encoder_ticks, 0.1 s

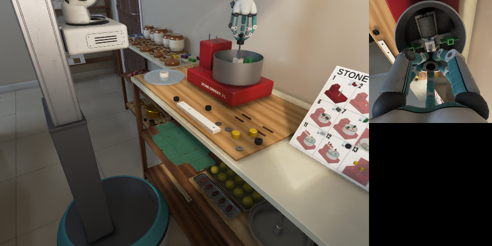R joints 13 41 81 0 58 53, 673 -138 1130, 0 0 -100, 40 -92 0, 26, tips 0 -20 146, 20 -6 146, 13 17 146, -12 18 146, -19 -6 146. Torso joints 854. Base. Camera -114 -933 1347, 45 72 -53, 85 -52 0
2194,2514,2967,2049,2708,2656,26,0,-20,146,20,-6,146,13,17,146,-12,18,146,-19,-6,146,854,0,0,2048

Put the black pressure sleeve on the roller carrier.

2194,2533,2972,2049,2683,2656,11,0,-4,136,-1,-1,133,-1,-1,133,1,-2,131,1,1,133,854,0,0,2048
